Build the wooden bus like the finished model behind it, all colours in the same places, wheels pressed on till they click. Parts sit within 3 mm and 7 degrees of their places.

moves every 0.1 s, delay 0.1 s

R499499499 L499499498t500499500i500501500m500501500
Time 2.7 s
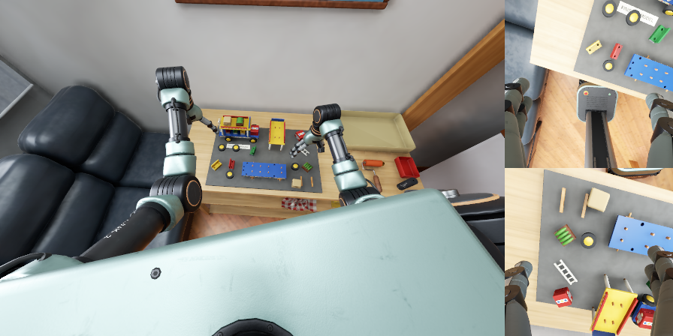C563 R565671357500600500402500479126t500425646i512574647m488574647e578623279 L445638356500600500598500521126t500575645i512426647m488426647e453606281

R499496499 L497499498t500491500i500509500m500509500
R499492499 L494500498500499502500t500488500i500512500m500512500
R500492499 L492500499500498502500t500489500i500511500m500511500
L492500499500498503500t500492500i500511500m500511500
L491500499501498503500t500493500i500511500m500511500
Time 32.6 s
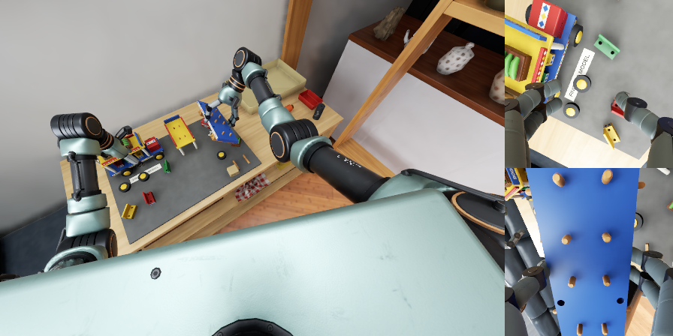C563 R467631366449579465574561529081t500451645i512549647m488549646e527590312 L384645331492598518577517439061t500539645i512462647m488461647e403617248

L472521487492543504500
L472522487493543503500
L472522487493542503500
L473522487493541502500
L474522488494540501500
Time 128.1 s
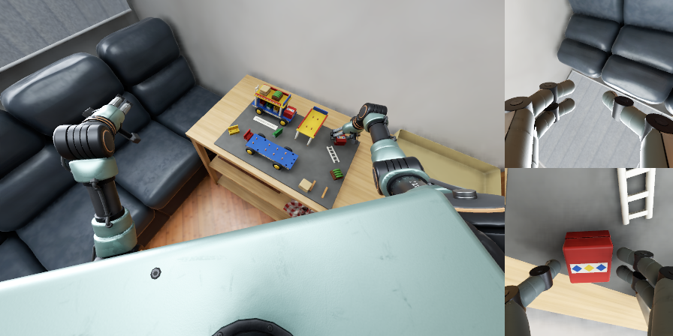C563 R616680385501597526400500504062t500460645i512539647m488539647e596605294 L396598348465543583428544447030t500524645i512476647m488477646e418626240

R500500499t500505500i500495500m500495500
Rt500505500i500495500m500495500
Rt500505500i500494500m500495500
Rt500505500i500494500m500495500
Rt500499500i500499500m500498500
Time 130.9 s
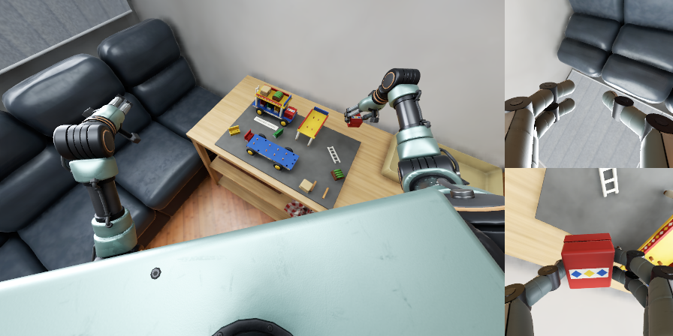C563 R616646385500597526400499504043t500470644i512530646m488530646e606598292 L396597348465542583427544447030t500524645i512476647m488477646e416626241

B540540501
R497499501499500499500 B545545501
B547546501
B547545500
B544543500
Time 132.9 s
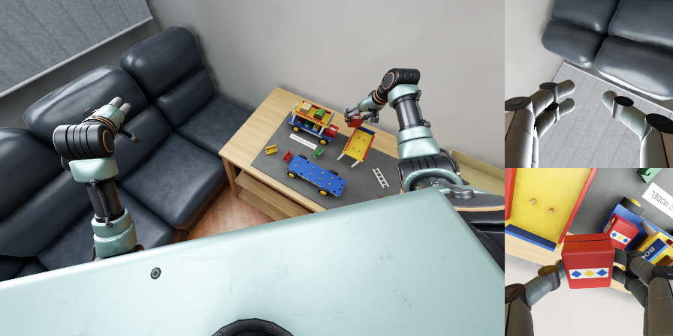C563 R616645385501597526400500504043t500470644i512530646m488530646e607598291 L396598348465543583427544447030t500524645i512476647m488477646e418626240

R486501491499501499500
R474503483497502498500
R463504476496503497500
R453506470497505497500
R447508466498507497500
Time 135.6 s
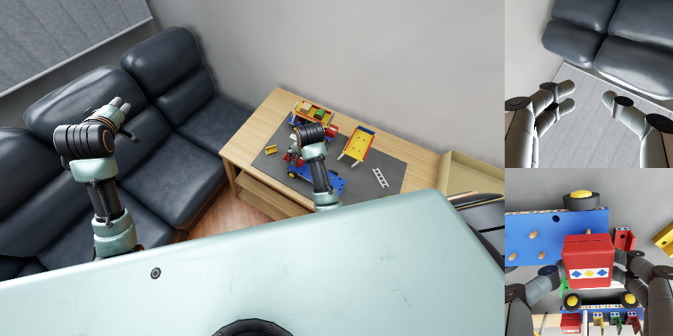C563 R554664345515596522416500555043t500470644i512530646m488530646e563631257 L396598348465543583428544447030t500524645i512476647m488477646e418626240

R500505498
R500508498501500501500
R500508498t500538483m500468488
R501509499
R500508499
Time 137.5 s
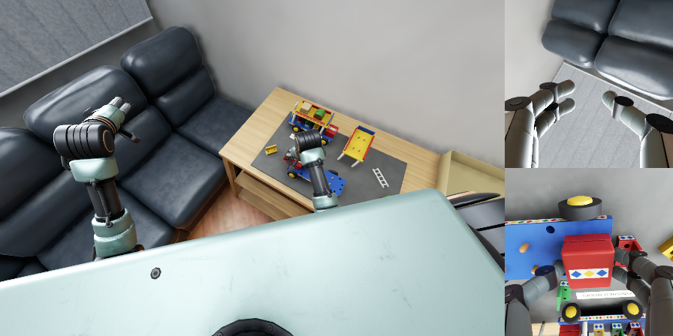C563 R554671344514596523416499555050t500466645i512533647m488533647e563631255 L396598348465543583428544447030t500524645i512476647m488477646e418626240

hold
hold
hold
R500496499
R500491499
R500482499
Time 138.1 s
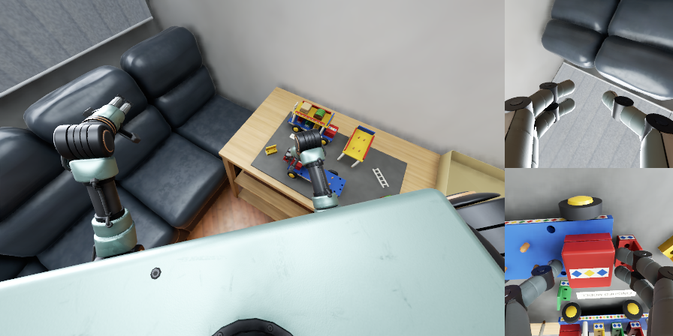C563 R554670344514596523416499555059t500461646i512538647m488537646e563631255 L396598348465543583428544447030t500524645i512476647m488477646e418626240

R500473499
R501472499
R501477500
R500487500
R500494499
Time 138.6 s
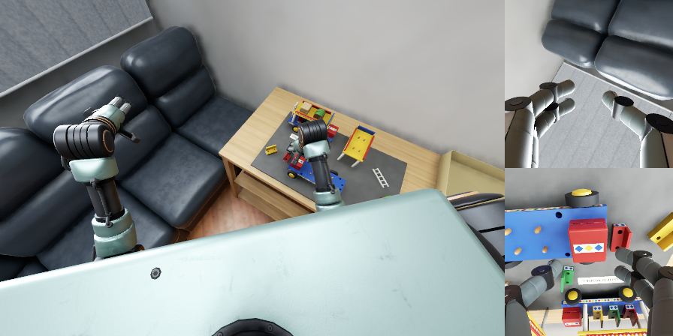C563 R554659344514596523416499555059t500461646i512538647m488537646e563631258 L396598348465543583428544447030t500524645i512476647m488477646e418626240

hold
hold
hold
R500497499 L500496499
R500490499e500491500 L500490499e500491501
R500481499e500482500 L500481499e501482500
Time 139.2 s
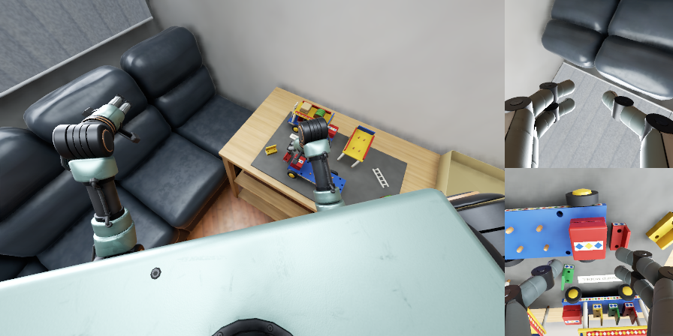C563 R554658344514596523416499555059t500461646i512538647m488537646e563631259 L396598348465543583428544447030t500524645i512476647m488477646e418626241

R500475499e501476500 L501475499e501476501
R501475499e500477501 L501474498e500476502
R501477499e500478500 L501476499e501478501
R500484500e500481499 L500484499e501482498
L500493499
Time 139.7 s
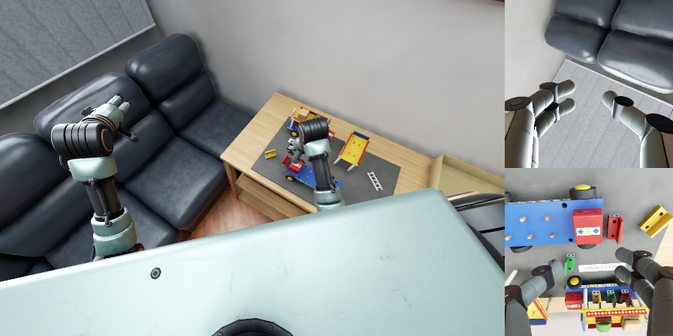C563 R554658344514596523416499555059t500461646i512538647m488537646e564632259 L396597348465543583428544447030t500524645i512476647m488477646e418627241

hold
hold
hold
hold
R500500500500503501500t500495500i500505500m500506500
R499502501500508503500
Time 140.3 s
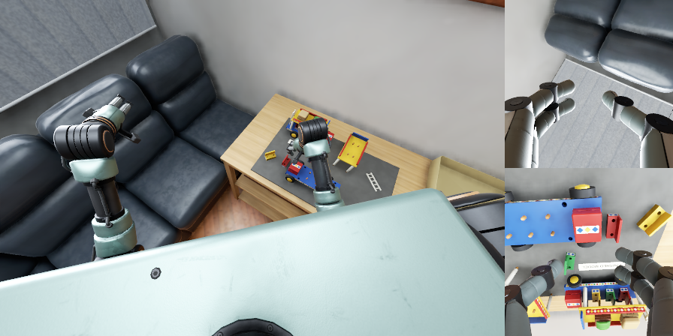C563 R554659344514596523416499555059t500461646i512538647m488537646e563631258 L396598348465543583428544447030t500524645i512476647m488477646e418626240

R498505504500516505500
R496508508500523507500m500502500
R495512510499530509500
R494515511499536510500i500501500
R494516512499539509500
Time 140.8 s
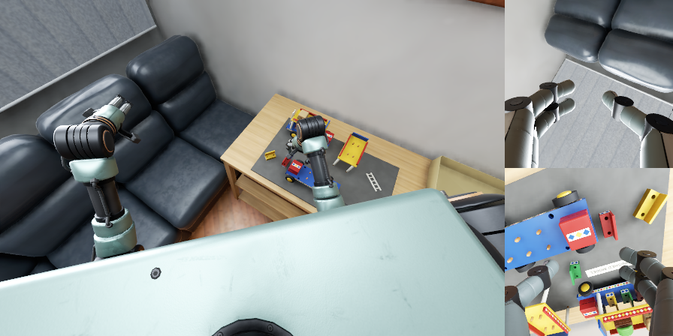C563 R552663347511598518438492578069t500456646i512542647m488543647e563630263 L396598348465543583428544447030t500524646i512476647m488477646e418626240

R494516512498539509500
R494516512497539508500
R494517512497540508500
R494518512497540507500
R494519511497539506500
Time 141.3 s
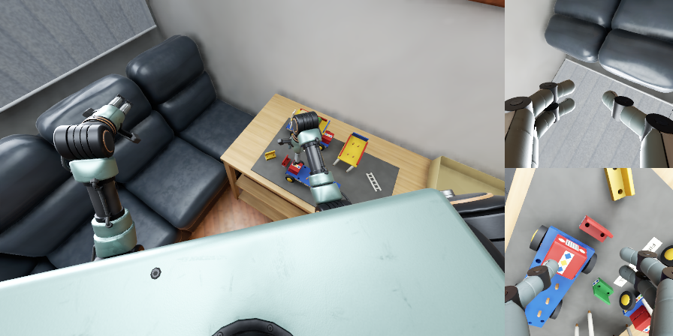C563 R548673354504600507510493599069t500456646i512543647m488543647e561627274 L396598348465543583428544447030t500524645i512476647m488477646e418626240

R495520510497535505500
R496520508497528504500
R498518505498518502500
R499514501499509501500
R500508499
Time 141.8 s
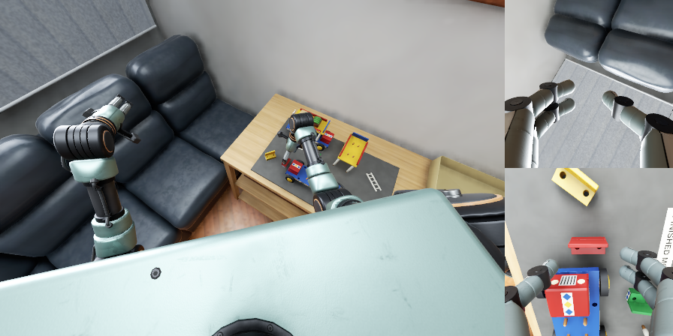C563 R546682358500600500555500584069t500456646i512543647m488543647e560625279 L396598348465543583428544447030t500524645i512476647m488477646e418626240

hold
hold
hold
R500503499
R500508499
R500514499
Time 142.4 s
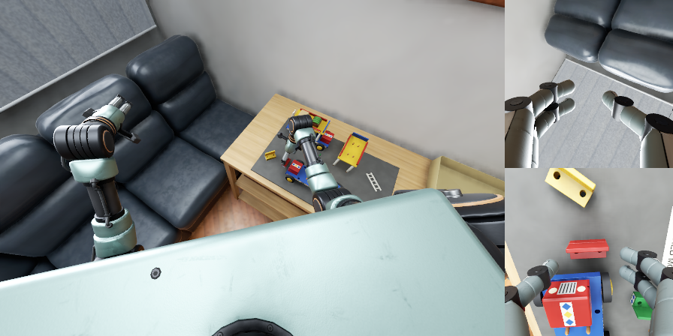C563 R546685358500600500557500582069t500456646i512543647m488543647e560625280 L396598348465543583428544447030t500524645i512476647m488477646e418626240

R500517499
R500518499
R499516499
R499512499
R500509499t500504500i500496500m500496500
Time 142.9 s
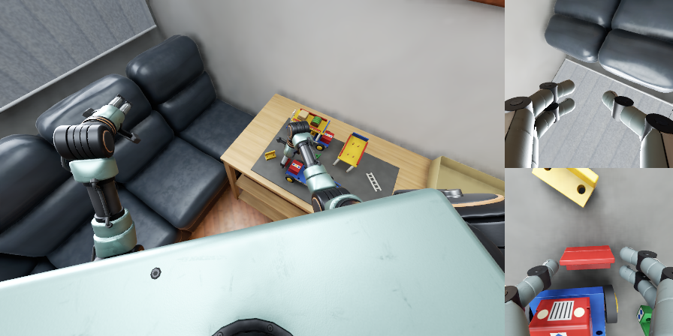C563 R546693358500600500557500582069t500456646i512543647m488543647e559625280 L396598348465543583428544447030t500524646i512476647m488477646e418626240

R500506499t500505500i500495500m500495500
R500504499t500505500i500495500m500495500
Rt500505500i500495500m500495500
R501500499500500499500t500505500i500495500m500495500
Rt500505500i500495500m500495500
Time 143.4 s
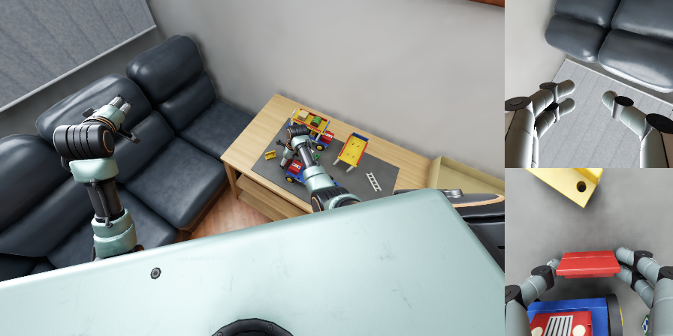C563 R546697358500600500557500582059t500462646i512538647m488538647e559625280 L396598348465543583428544447030t500524645i512476647m488477646e418626240

Rt500505500i500495500m500495500
Rt500501500i500499500m500499500
Rt500516496i500488498m500488498
R500499499t500531489i500477494m500477494
Rt500541482i500468490m500468490
R500497500t500539483
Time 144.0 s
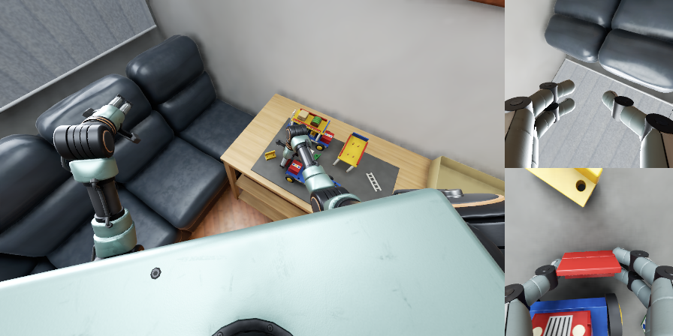C563 R546697358500600500557500582050t500467645i512534647m488534647e559625280 L396598348465543583428544447030t500524645i512476647m488477646e418626240

R500492500t500539483i500466489m500467489
R501484499
R501471498500498500500
R503458497500496500500
R506448494501489500500
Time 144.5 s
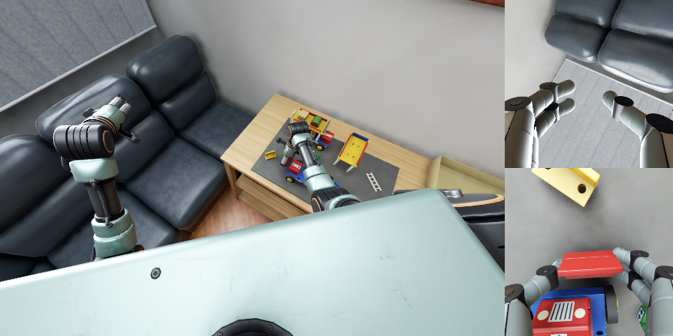C563 R546691358501600500556500583049t500468645i512534647m488534646e559625280 L396598348465543583428544447030t500524645i512476647m488477646e418626240

R511447490501481500500
R516454486501471500500
R521463482500463499500
R523476480500459498500
R522484481501458498500
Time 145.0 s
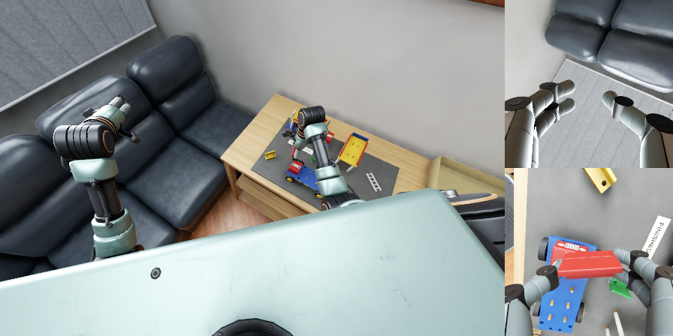C563 R552667353500600502520497598049t500468645i512534647m488534646e568626275 L396598348465543583428544447030t500524645i512476647m488477646e418626240

R522491481501457498500
R522495481501457498500
R521499481500457498500
R520501482500457498500
R520503482500457498500
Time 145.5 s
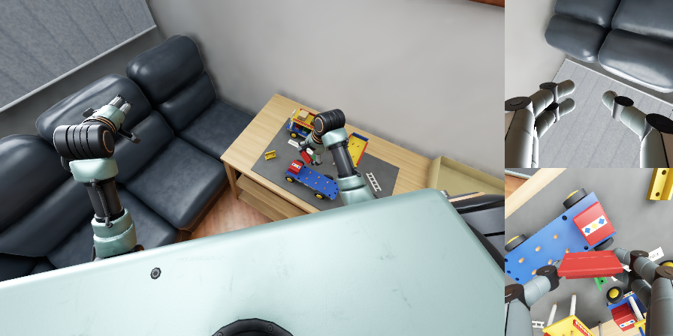C563 R563663344501600505448496585049t500468645i512534647m488534646e584625267 L396598348465543583428544447030t500524645i512476647m488477646e418626240

R521504482500456498500
R520505482499456498500
R519506483499458498500
R519508483499457498500
R519509483499457498500
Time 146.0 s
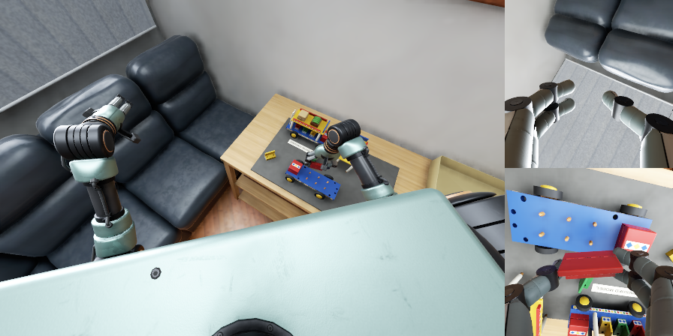C563 R573666335501600505403500526049t500468645i512534647m488534646e601619259 L396598348465543583427544447030t500524645i512476647m488477646e418626240

R519510483499457498500
R519511484499458499500
R519513483498457499500
R518514484498458500500
R516515486498461500500
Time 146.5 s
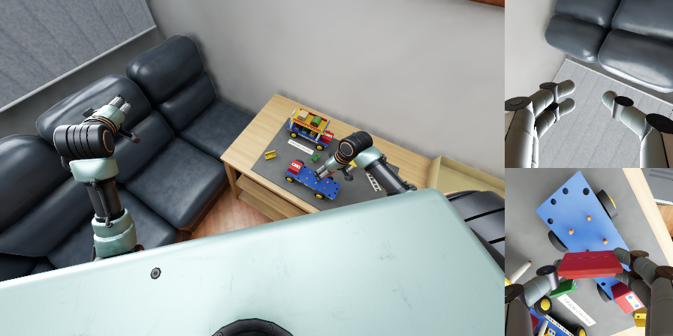C563 R582672327500600504412502452049t500468645i512534647m488534646e614608252 L396598348465543583427544447030t500524645i512476647m488477646e418626240

R513515488498467500500
R508514492498478500500
R504512495499489500500
R501507498500496500500
hold
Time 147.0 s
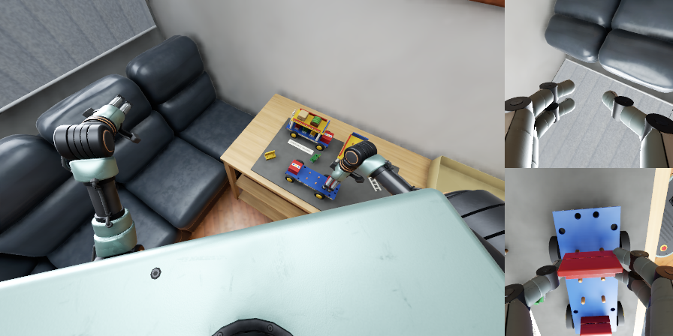C563 R588679322499600500445499417049t500468645i512534647m488534646e617605249 L396598348465543583428544447030t500524646i512476647m488477646e418626240

hold
hold
R500501499
R500504499
R500506499
R500508498500501500500
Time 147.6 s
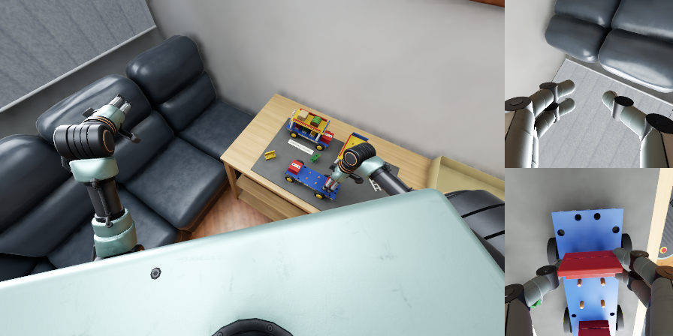C563 R588681322499600500445499416049t500468645i512534647m488534646e616607249 L396598348465543583428544447030t500524645i512476647m488477646e418626240

R499508498
R500508499
R500506500
R500505499
R500503499
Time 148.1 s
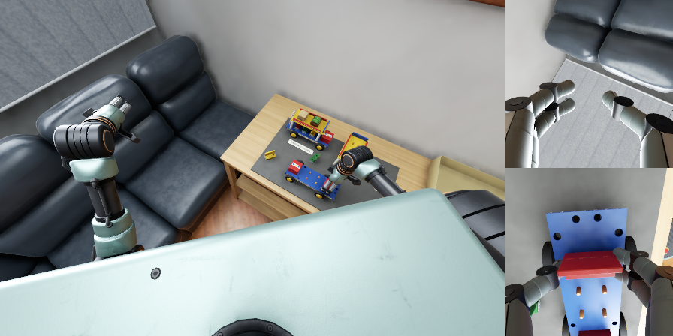C563 R588685322499600500445499417049t500468645i512534647m488534646e613610248 L396598348465543583428544447030t500524645i512476647m488477646e418626240

R500501499
R500500499
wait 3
Rt500521494i500482496m500482496
Rt500499500i500499500m500499500
Rt500499500i500501500m500501500
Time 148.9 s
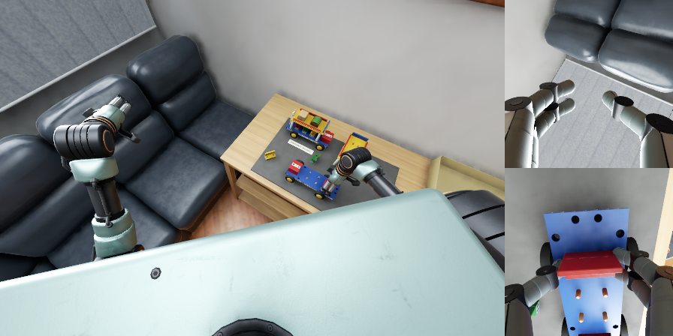C563 R588687322499600500445499417050t500467645i512534647m488534646e612610248 L396598348465543583428544447030t500524645i512476647m488477646e418626240

Rt500498500i500503500m500503500
Rt500498500i500504500m500504500
Rt500494500i500506500m500506500
Ri500504500
Ri500502500m500502500
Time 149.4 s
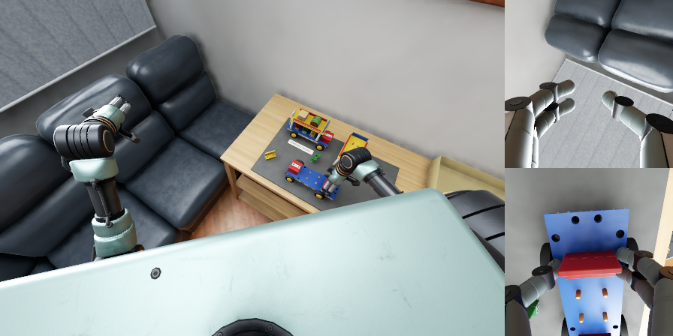C563 R588687322499600500445499417061t500462645i512540647m488540647e612610248 L396598348465543583428544447030t500524646i512476647m488477646e418626240

Rt500497501
Rt500497501
R500496500t500497501
R500490500
R500480502m500499500
R500469505500501499500t500499500
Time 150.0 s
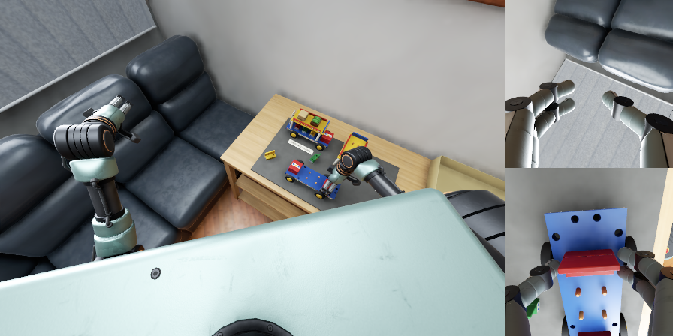C563 R588684322499600500445499417065t500458646i512540647m488541647e615608249 L396598348465543583428544447030t500524645i512476647m488477646e418626240

R498466514501504499500t500501500
R496469527502506498500
R496481542502509498500
R495495554501510499500
R494506560500510500500
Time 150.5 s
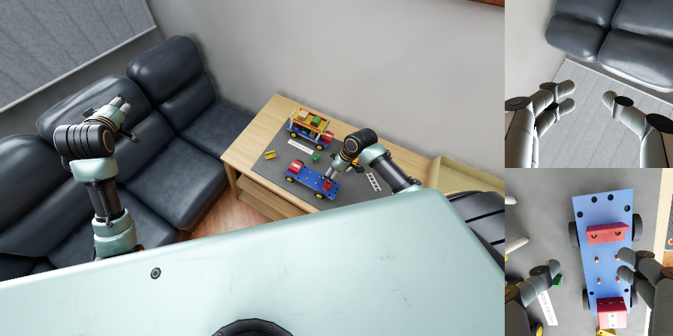C563 R588671333501600502438503421065t500458646i512540647m488540647e613609257 L396598348465543583428544447030t500524645i512476647m488477646e418626241

R493515560500509500500
R494521553499506500500
R495523539499503500500
R497521524500502500500
R499518512500501500500
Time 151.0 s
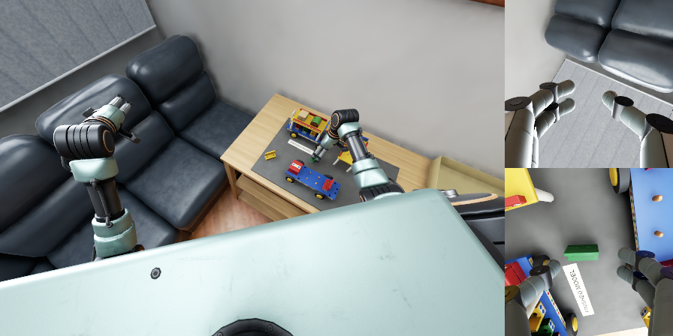C563 R585679360500600500428500430065t500459646i512540647m488540647e590618281 L396598348465543583428544447030t500524645i512476647m488477646e418626240

R500512503
hold
hold
hold
R500502499
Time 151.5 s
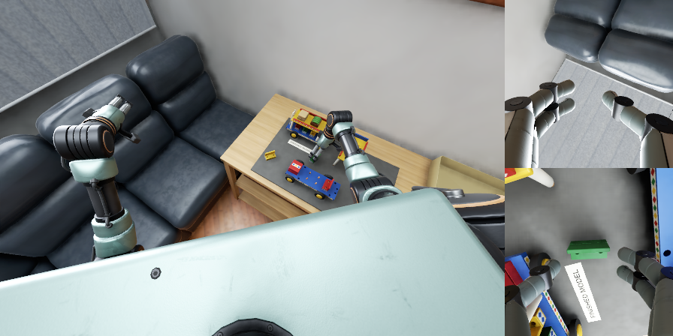C563 R584685364500600500428500431065t500459646i512540647m488540647e585617285 L396598348465543583428544447030t500524645i512476647m488477646e418626240

R500506500
R499510500
R499513499501500501500
R499515499
R500516499
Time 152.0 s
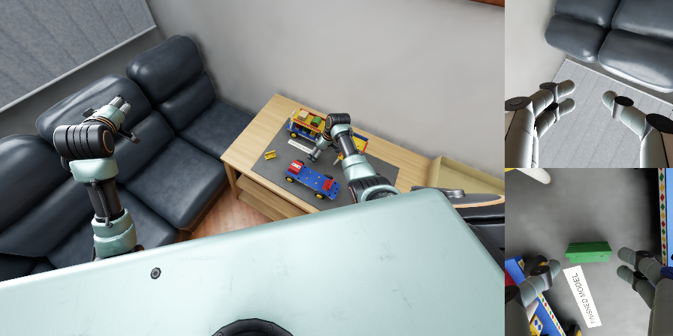C563 R584689364500600500428500431065t500459646i512540647m488540647e584618285 L396598348465543583428544447030t500524645i512476647m488477646e418626240

R500513500
R500510499
R500507499
R500506498t500504500i500496500m500496500
R500503499t500505500i500495500m500495500
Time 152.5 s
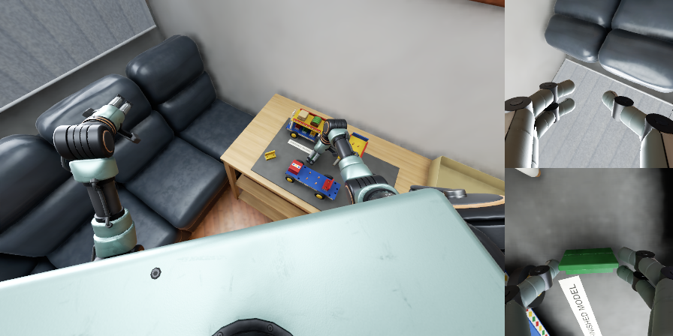C563 R584696364499600500428500431065t500459646i512540647m488540647e582618287 L396598348465543583428544447030t500524646i512476647m488477646e418626240

R500502499t500505500i500495500m500495500
Rt500505500i500495500m500495500
Rt500505500i500495500m500495500
Rt500501500i500495500m500495500
Rt500508498i500494499m500494499
Rt500525493i500483496m500483496
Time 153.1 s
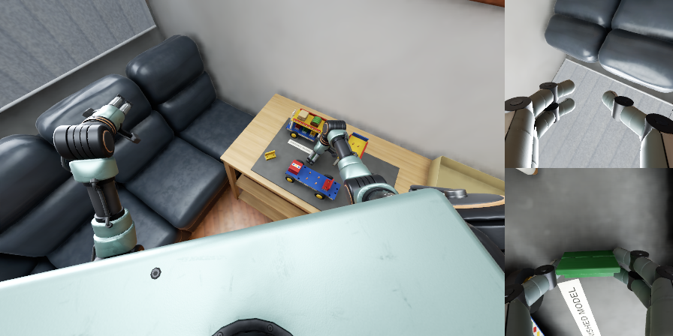C563 R584697364500600500428500431053t500464646i512534647m488534647e582618287 L396598348465543583428544447030t500524645i512476647m488477646e418626240

Rt500539484i500472491m500473491
Rt500541482i500469490m500469490
Rt500541482i500467489m500468489
R500498499m500467489
R500494498t500540483
R499488495
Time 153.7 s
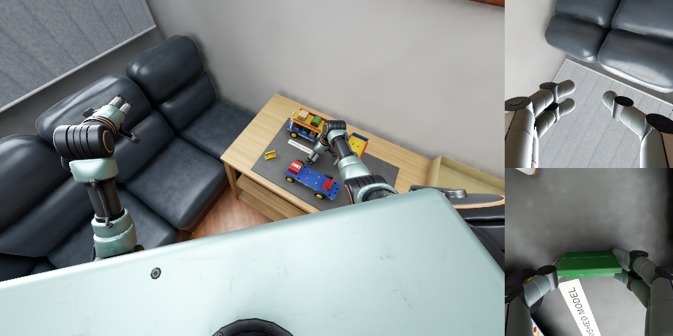C563 R584697364500600500428500431049t500467645i512533647m488533646e582618287 L396598348465543583428544447030t500524645i512476647m488477646e418626240

R498481487501499499500
R496476477501498499500
R495472463502496499500
R493470453502494500500
R492472446500492500500
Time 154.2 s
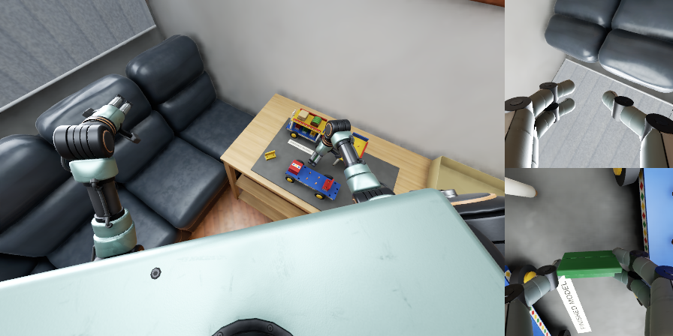C563 R583687356501600502430502429049t500467645i512533647m488533646e588621275 L396598348465543583428544447030t500524645i512476647m488477646e418626240

R492474444499490501500
R492483451498489501500
R494492461498490502500
R496502476498493501500
R498508487
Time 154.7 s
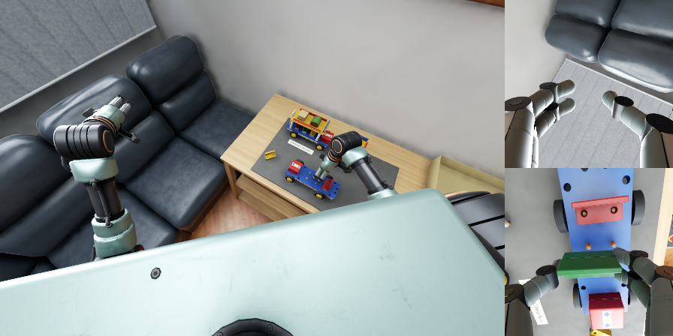C563 R579677332500600502442501418049t500467645i512533647m488533646e604617255 L396598348465543583428544447030t500524645i512476647m488477646e418626241

R499508495499499501500
R500503498
hold
hold
R500501499
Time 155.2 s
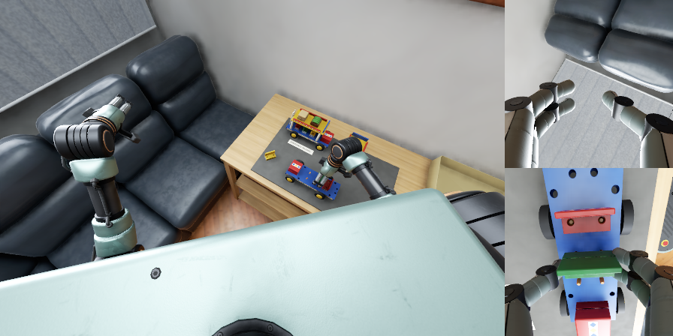C563 R579680328499600500445500416049t500467645i512533647m488533646e604617252 L396598348465543583428544447030t500524645i512476647m488477646e418626240

R500504500500499499500
R500507500
R499508500
R500508499
R500508499
